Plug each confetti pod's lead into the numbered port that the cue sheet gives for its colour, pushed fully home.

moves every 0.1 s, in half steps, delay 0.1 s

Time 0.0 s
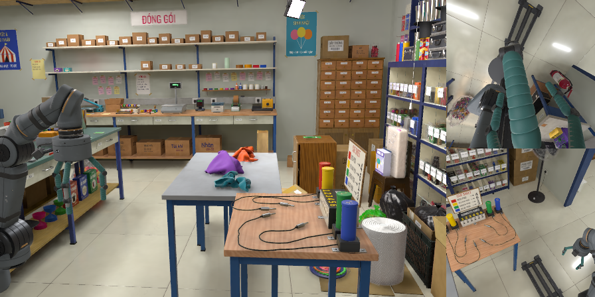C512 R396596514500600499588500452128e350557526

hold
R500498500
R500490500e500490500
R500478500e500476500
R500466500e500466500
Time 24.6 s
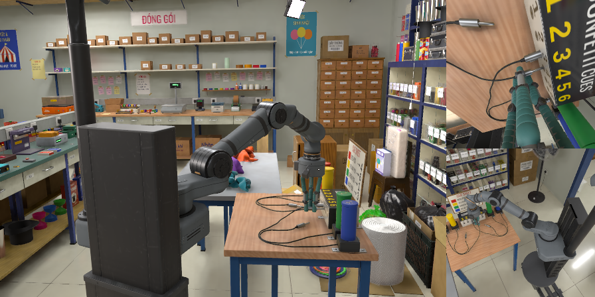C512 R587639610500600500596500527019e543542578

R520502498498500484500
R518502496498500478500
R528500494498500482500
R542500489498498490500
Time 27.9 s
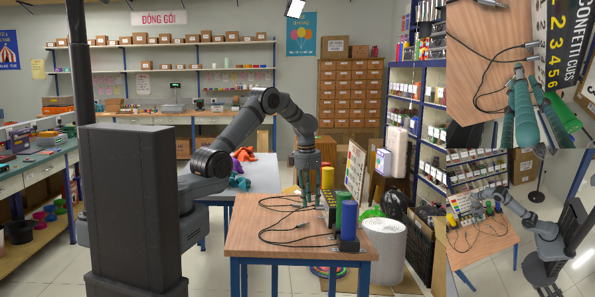C512 R585630603509600500587492549038e536528572

R467504461498466508500
R467508461498466506500
R469512464498468506500
R472514468498474506500
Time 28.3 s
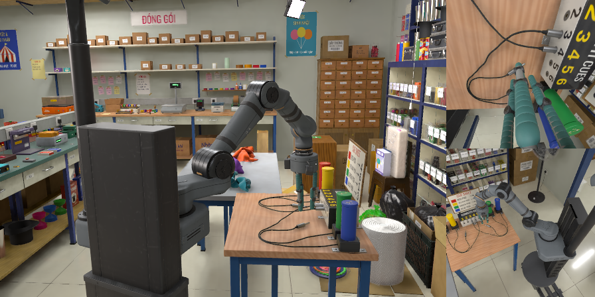C512 R577631595504600501571497570038e534523567

R476514474500480506500
R484510482500486504500
R490506488500490502500
hold
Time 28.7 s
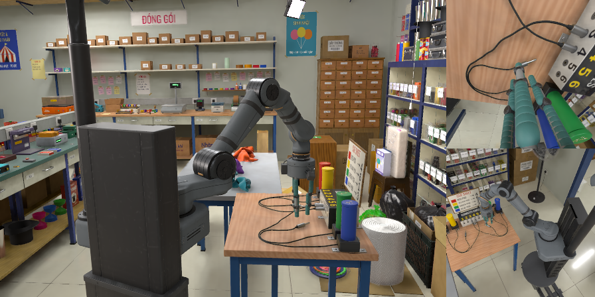C512 R572634589501600501559499581038e534522563

hold
hold
hold
hold
R500508500
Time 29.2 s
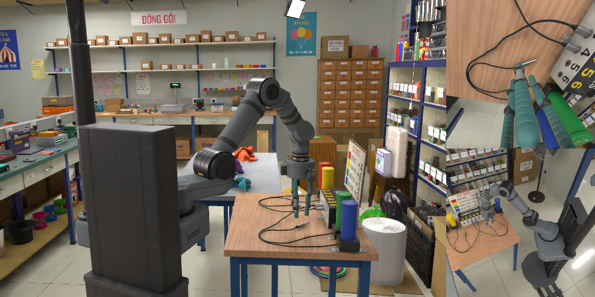C512 R571634588500600500557500582038e534521563

R502520500
R504536502498500500500
R504548502
R502548502
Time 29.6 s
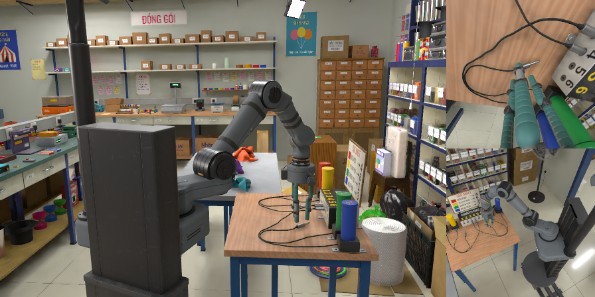C512 R572640589500600500557500582038e536524565

R502538500500500500492
R500524500
R500514500
hold
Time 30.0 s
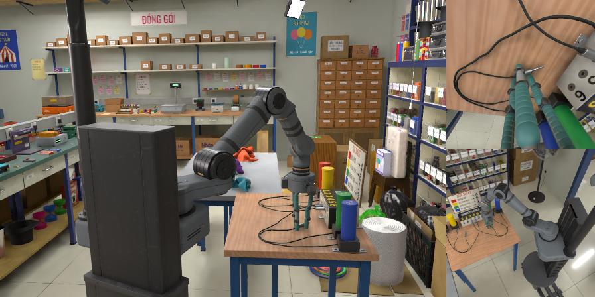C512 R572647589500600499557501582030e540529568

R500502500500500500479
hold
hold
hold
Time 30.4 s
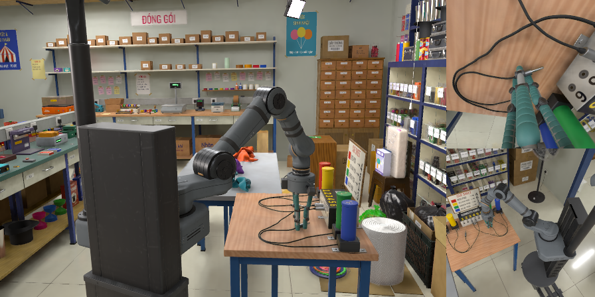C512 R572648589500600499557501582021e540529568

R500502500
hold
hold
hold
